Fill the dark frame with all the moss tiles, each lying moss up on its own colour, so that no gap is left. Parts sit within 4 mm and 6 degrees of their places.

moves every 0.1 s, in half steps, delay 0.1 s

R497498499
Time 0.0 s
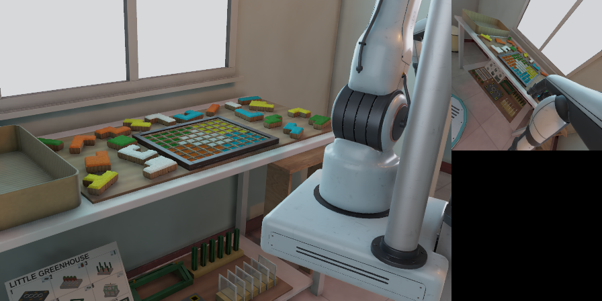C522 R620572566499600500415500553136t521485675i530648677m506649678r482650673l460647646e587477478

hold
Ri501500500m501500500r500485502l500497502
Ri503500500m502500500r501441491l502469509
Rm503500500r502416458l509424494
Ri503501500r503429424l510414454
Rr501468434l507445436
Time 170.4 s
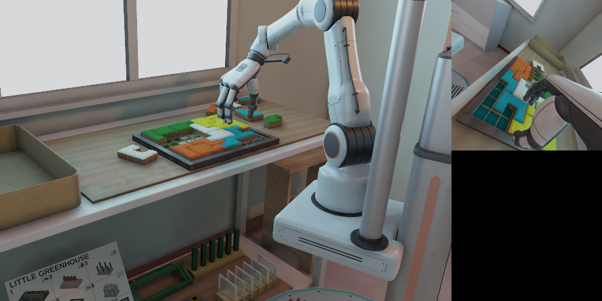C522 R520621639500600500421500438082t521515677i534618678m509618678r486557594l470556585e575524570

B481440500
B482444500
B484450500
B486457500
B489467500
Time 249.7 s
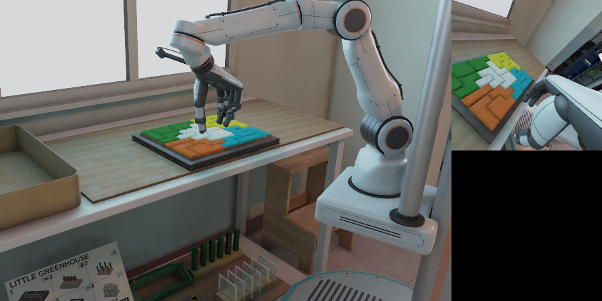C522 R496605567501600500561500579071t521520676i534613678m509612678r486557594l470556585e580527557

done
